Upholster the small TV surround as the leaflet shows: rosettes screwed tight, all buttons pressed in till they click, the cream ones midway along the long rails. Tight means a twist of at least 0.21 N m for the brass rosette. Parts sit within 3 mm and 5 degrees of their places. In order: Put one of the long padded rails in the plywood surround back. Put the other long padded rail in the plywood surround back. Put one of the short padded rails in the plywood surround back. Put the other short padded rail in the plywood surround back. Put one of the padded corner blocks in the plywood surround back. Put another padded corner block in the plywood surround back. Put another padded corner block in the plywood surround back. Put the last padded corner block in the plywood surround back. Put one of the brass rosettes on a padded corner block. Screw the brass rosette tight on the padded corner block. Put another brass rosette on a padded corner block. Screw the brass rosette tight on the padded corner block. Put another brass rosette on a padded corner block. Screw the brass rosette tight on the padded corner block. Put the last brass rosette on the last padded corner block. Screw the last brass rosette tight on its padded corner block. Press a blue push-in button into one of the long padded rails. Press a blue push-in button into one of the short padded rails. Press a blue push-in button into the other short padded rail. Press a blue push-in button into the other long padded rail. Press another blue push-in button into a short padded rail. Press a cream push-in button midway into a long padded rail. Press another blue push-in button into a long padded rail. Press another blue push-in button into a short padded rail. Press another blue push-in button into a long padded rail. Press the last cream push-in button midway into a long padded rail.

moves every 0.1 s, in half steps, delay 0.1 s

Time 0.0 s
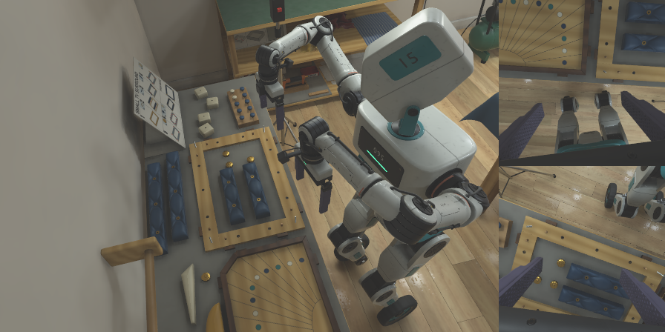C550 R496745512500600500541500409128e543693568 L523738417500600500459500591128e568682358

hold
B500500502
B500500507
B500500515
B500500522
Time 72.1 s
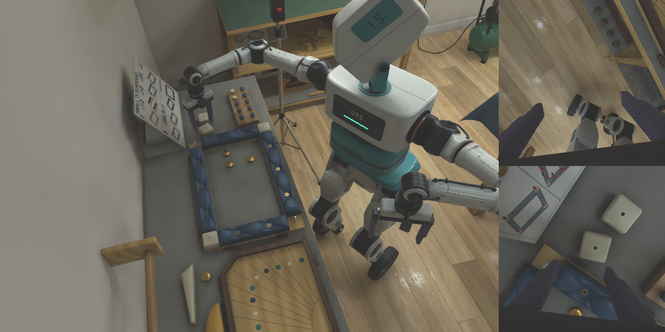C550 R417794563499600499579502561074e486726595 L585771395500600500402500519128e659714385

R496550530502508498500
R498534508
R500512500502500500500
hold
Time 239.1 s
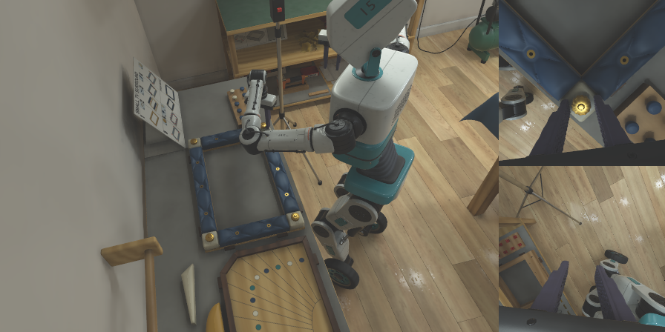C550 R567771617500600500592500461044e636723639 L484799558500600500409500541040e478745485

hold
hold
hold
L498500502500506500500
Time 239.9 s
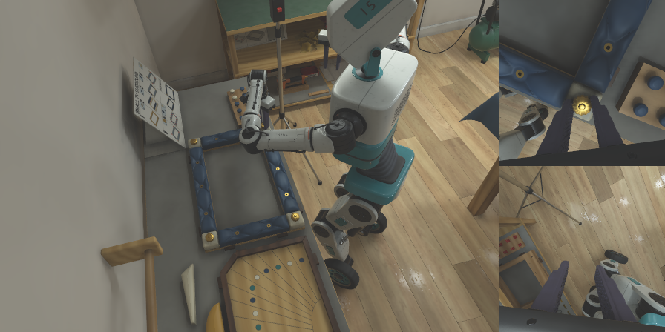C550 R567771617500600500592500461044e636723639 L485799558500600500444500583030e478744484

L500500502500608500500
L500500500500608500500
L500500500500608500500
L500500500500608500500
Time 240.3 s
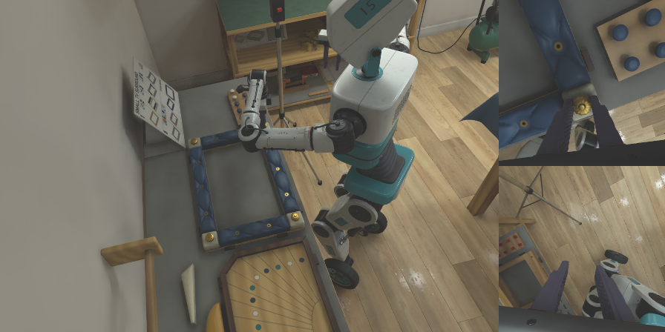C550 R567771617500600500592500461044e636723639 L485799558500600500523500597030e477741484

L500500500500608500500e496486498
L500500500500608500500
L500500500500608500500
L500500500500608498500
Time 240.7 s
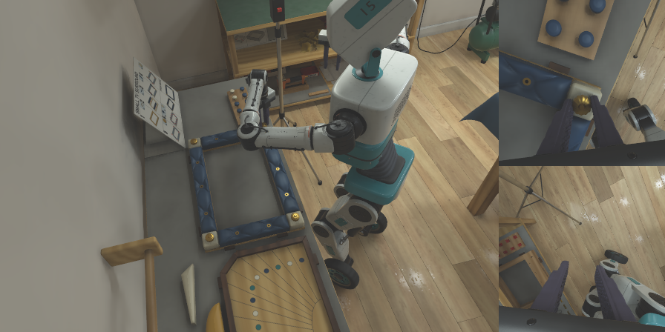C550 R567771617500600500592500461044e636723639 L485799559500600500587500549030e477739484

L498500500500608498500e498488498
L498500498500608500500
L498500498500608500500
L498500498500608500500
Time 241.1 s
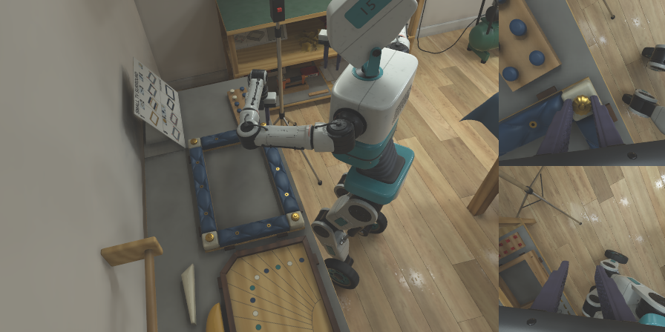C550 R567771617500600500592500461044e636723639 L485799559500600500595500469030e476737484

L498500498500608500500
L498500500500608500500e498488500
L498500500500608500500
L496500500500608500500
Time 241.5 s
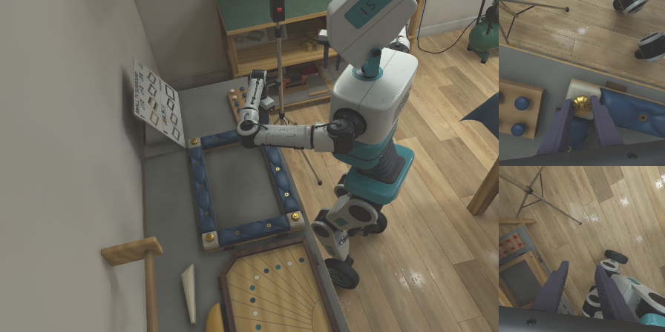C550 R567771617500600500592500461044e636723639 L485799559500600500551500414030e476735484

L496500500500608500500
L496500500500608500500
L496500500500608500500e498488498
L496500500500608500500
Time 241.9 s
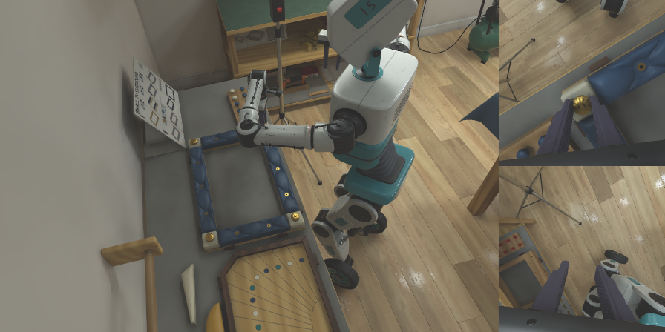C550 R567771617500600500592500461044e636723639 L485799558500600500462500408030e476734484

L496500500500608500500
L496500502500608500500
L496500502500608500500
L498500502502600500510e498490496
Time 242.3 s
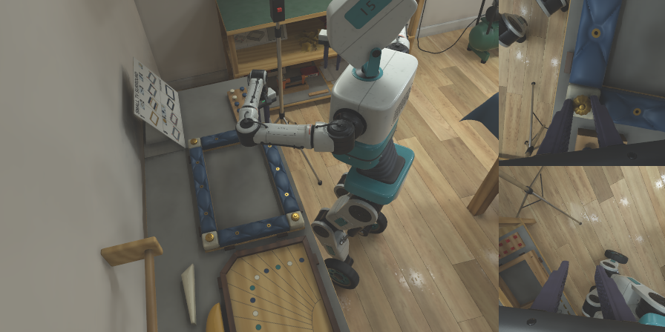C550 R567771617500600500592500461044e636723639 L485799558500600499410500456030e476733484

L498500502502562500500
L498500502500522500500
hold
hold
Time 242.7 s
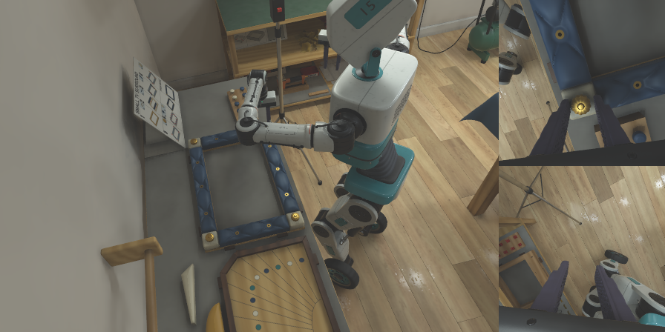C550 R567771617500600500592500461044e636723639 L484799558500600500400500493040e476732484

hold
L500502500500454500500
L500502500500408500500
L500500500500392500500
L500498500500392500500
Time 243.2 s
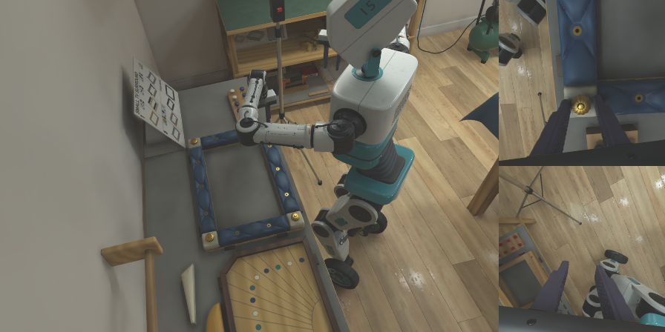C550 R567771617500600500592500461044e636723639 L484800559500600500413500451040e476733484

L500500500500392500500e500500500
L500500500500392502500
L500500500500392502500
L502500500500392500500
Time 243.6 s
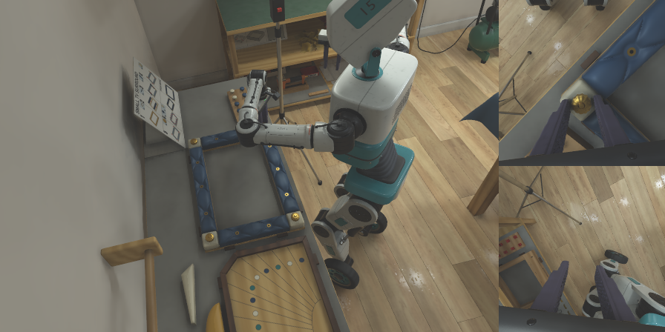C550 R567771617500600500592500461044e636723639 L484799558500600500477500403040e476734484

L500500500500392500500
L500500500500392500500e500502500
L500500500500392500500
L500500500500392500500
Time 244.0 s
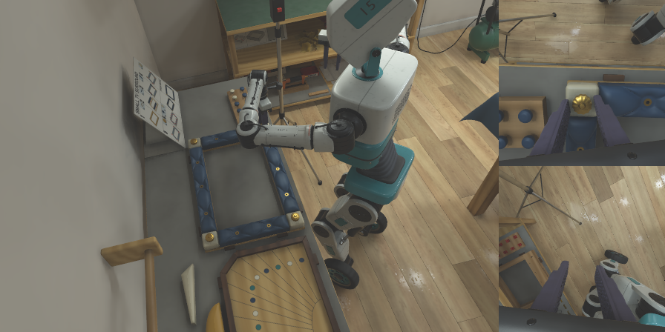C550 R567771617500600500592500461044e636723639 L485799559500600500556500417040e476736484

L500500500500392500500
L500500500500392500500e500502500
L500500500500392500500
L500500500500392500500
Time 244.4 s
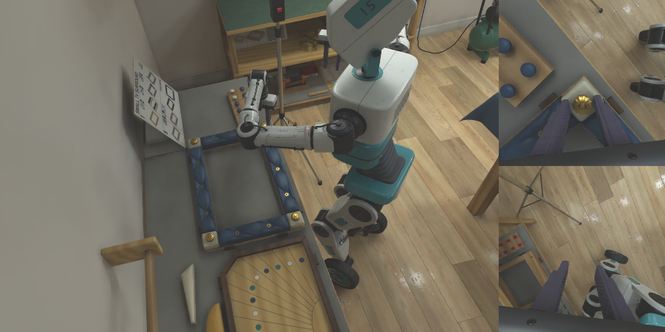C550 R567771617500600500592500461044e636723639 L485799558500600500597501475040e476737484

L500500500500392498500
L500500500500392498500
L500500500500392500500e502506502
L500500500500392500500
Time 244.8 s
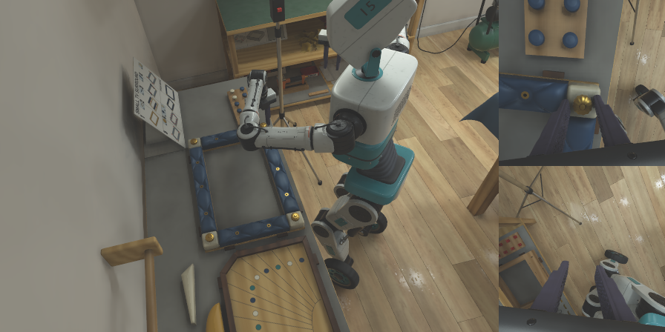C550 R567771617500600500592500461044e636723639 L485799559500600500578500563040e477739484

L500500500500392500500
L500502500498392500500
L500500500500392500500e502506502
L500500500500394500500
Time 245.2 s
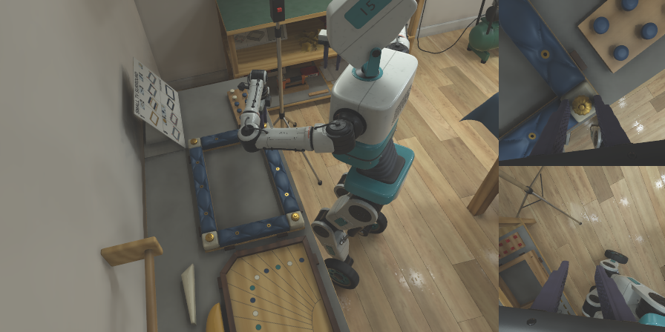C550 R567771617500600500592500461044e636723639 L485800559500600500506500600040e477741484

L500500498500394500500
L500500500500392500500
L500500500500392500500e502508500
L500500500500400500500
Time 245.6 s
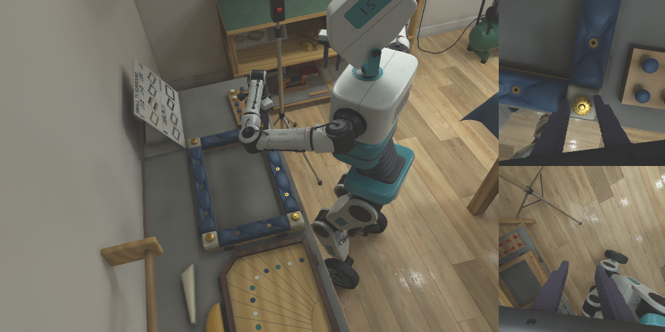C550 R567771617500600500592500461044e636723639 L484799559500600500431500573040e478744485

L500500500500438500500
L500500500500478500500
hold
L500500500500500500460
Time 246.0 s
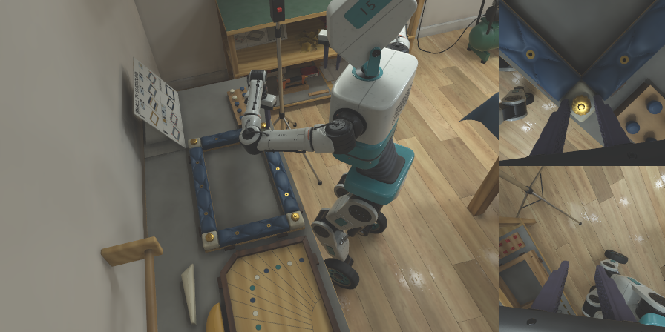C550 R567771617500600500592500461044e636723639 L484799558500600500409500541040e478745485

hold
hold
hold
L498500502500508502500
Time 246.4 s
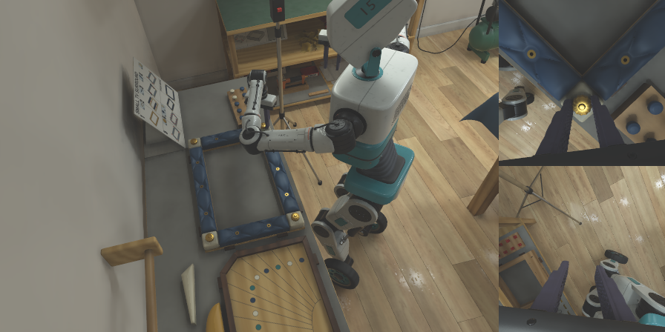C550 R567771617500600500592500461044e636723639 L485799558501600500409501542031e478745485

L498500502502546502500
L498500502502588500500
L500500502502606500500
L500500502500608500500e494480496
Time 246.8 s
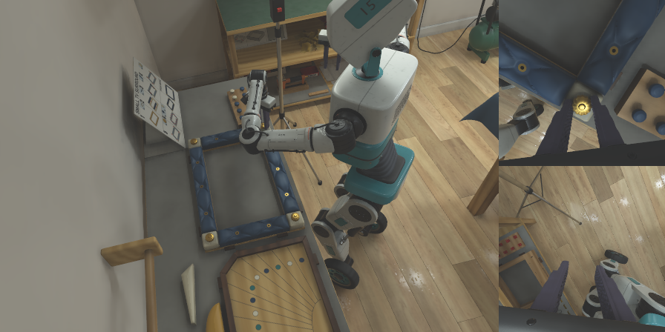C550 R567771617500600500592500461044e636723639 L485799558500600500436500577031e478744484

L500500502500608500500
L500500500502608500500
L500500500502608500500
L500500500500608500500
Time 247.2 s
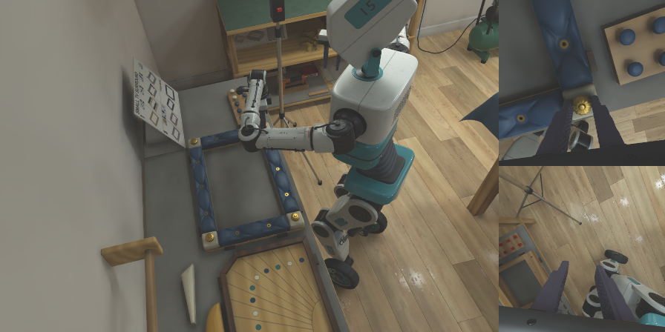C550 R567771617500600500592500461044e636723639 L485799558500600500513500599031e477741484

L500500500500608500500
L500500500500608500500e496484496
L500500500500608500500
L500500500500608500500
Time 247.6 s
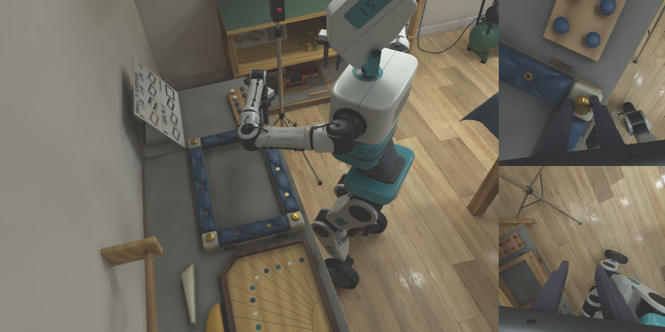C550 R567771617500600500592500461044e636723639 L485799559500600500582500558031e476738484

L498500498500608500500
L498500498500608500500
L498500498500608500500
L498500498500608500500e498488500
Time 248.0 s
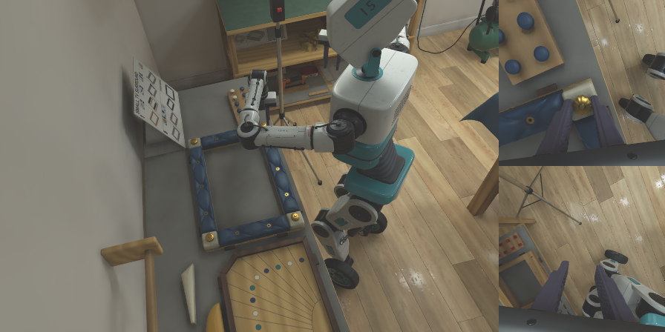C550 R567771617500600500592500461044e636723639 L485799559500600500598500479031e476737484

L498500498500608500500
L498500500500608500500
L496500500500608500500
L496500500500608500500
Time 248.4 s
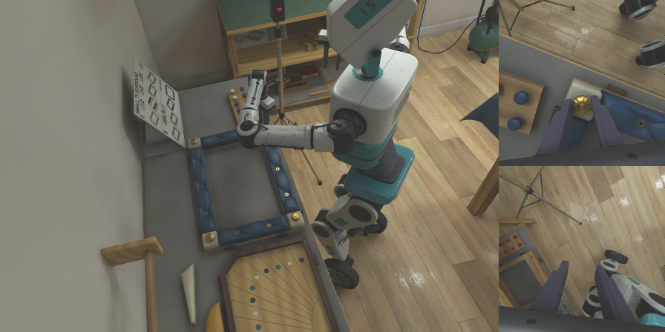C550 R567771617500600500592500461044e636723639 L485800559500600500551500414031e476735484

L496500500500608500500e498488498
L496500500500608500500
L496500500500608500500
L496500500500608502500
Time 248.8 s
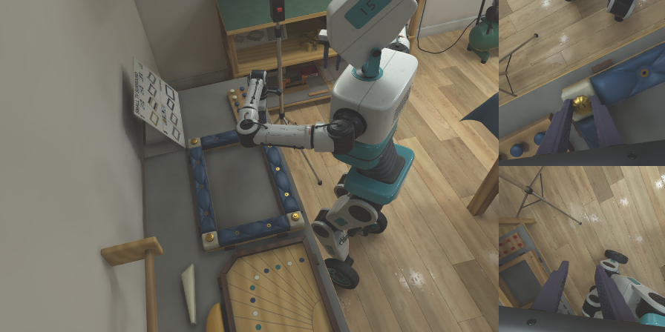C550 R567771617500600500592500461044e636723639 L485800558501600500471500404031e476734484

L496500500500608502500
L496500502500608500500e500492502
L496500502500608500500
L498500502502600500510
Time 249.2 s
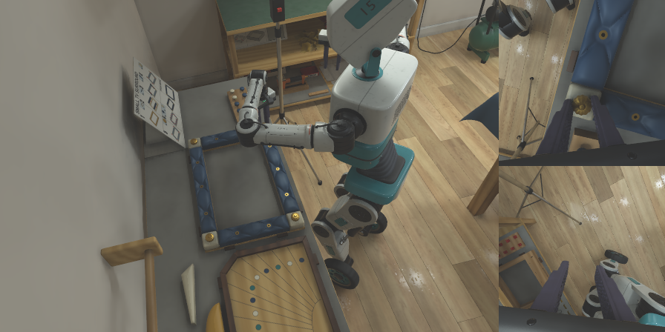C550 R567771617500600500592500461044e636723639 L485800558501600499410500456031e476733484

L498500502502562500509
hold
hold
L498500502500500500500
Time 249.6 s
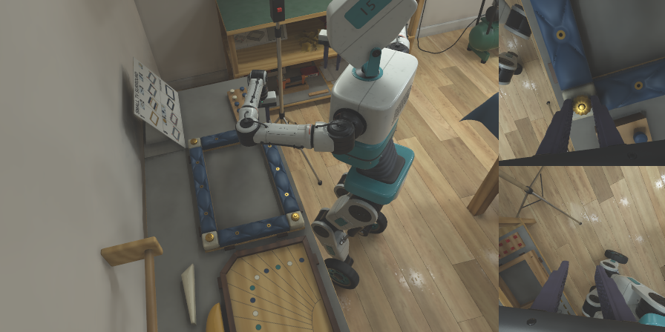C550 R567771617500600500592500461044e636723639 L485800558500600500400500493037e476733484

hold
hold
hold
L500500500500454500500e500496500
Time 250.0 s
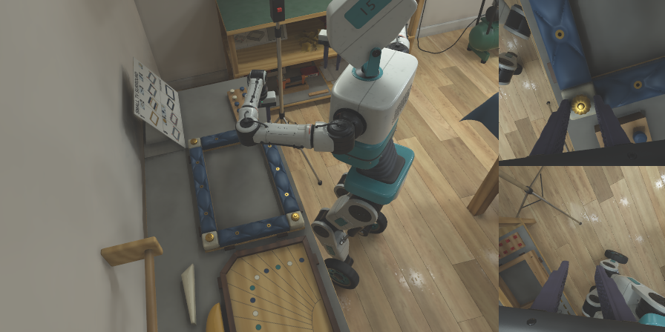C550 R567771617500600500592500461044e636723639 L484800558500600500400500493040e476733484

L500500500500408500500
L500500500500392502500
L500502500500392502500
L500500500500392500500e500504500
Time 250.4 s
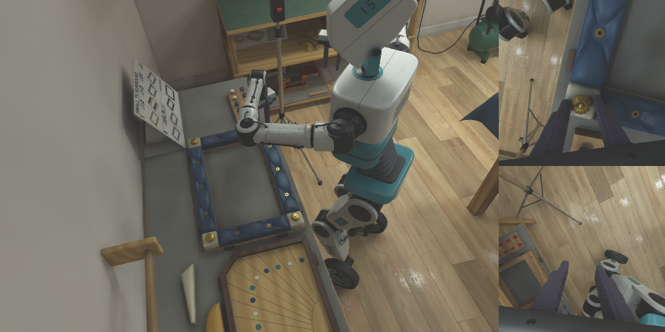C550 R567771617500600500592500461044e637722639 L484800558500600500432500427040e476734484

L500500500500392500500
L500500500500392500500
L502500500500392500500e500502500
L500500500500392500500
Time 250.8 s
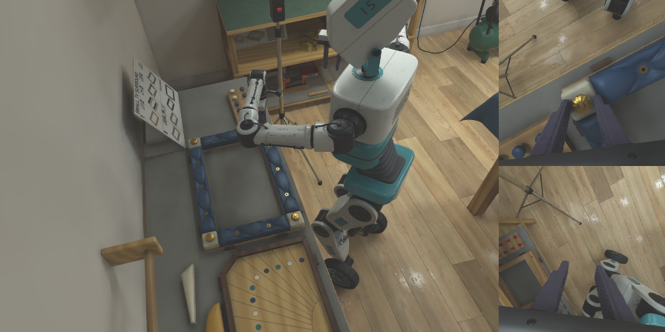C550 R567771617500600500592500461044e636723639 L485800558500600500508500400040e476735484

L500500500500392500500
L500500500500392500500
L500500500500392500500
L500500500498392500500e500500500
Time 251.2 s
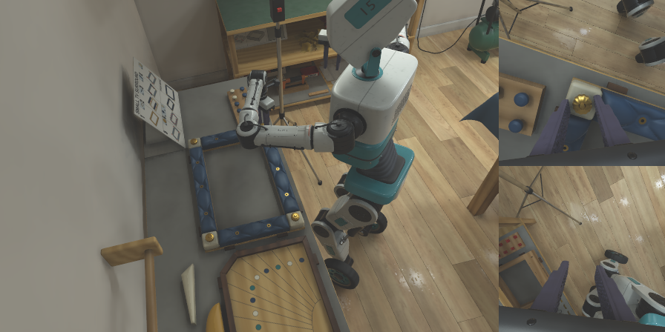C550 R567771617500600500592500461044e636723639 L485800558500600501579500438040e476737483

L500500500498392500500
L500500500500392500500
L500500500500392500500
L500500500500392500500
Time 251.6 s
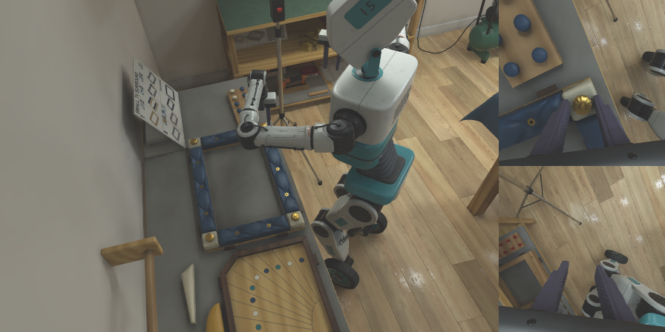C550 R567771617500600500592500461044e636723639 L484800558500600500599500516040e476738484

L500500500500392500500
L500500500500392500500e502504504
L500500500500392500500
L500500500500392500500
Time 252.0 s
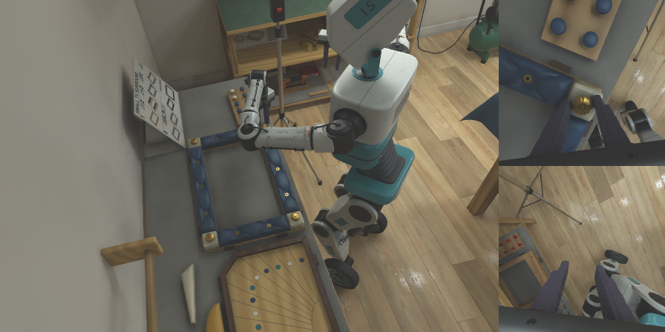C550 R567771617500600500592500461044e636723639 L484800559500600500555500583040e477739484

L500500500500392500500
L500500500500392500500e502506502
L500502500500392500500
L500500500500392500500
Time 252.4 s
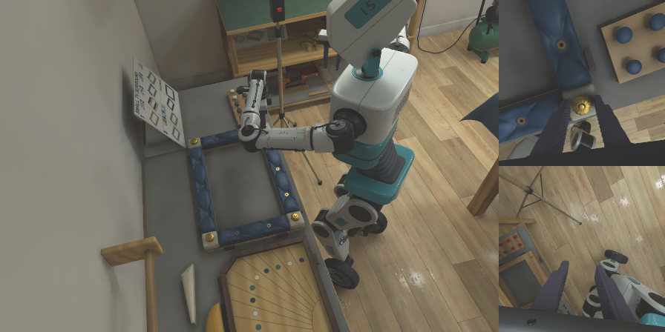C550 R567771617500600500592500461044e636723639 L484800559500600500476500597040e477742484

L500500500500392500500
L500500500500392500500e502510500
L500500500500400500500
L500500500500438500500
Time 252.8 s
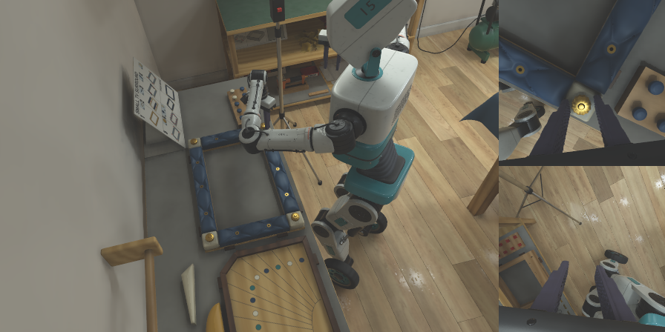C550 R567771617500600500592500461044e636723639 L484800558500600500413500550040e478744485

L500500500500478500500
hold
L500500500500500500460
hold
hold
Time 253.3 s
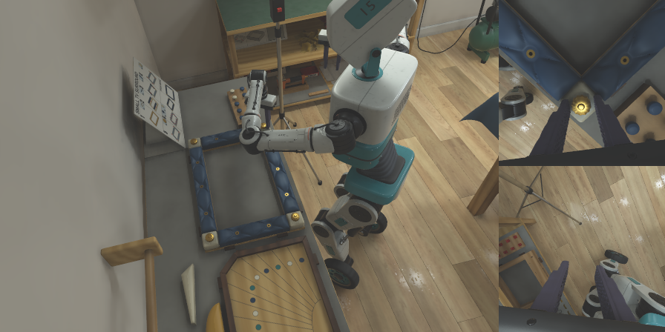C550 R567771617500600500592500461044e636723639 L484800558500600500409500541040e478745485

hold
hold
hold
L498500502502508500500
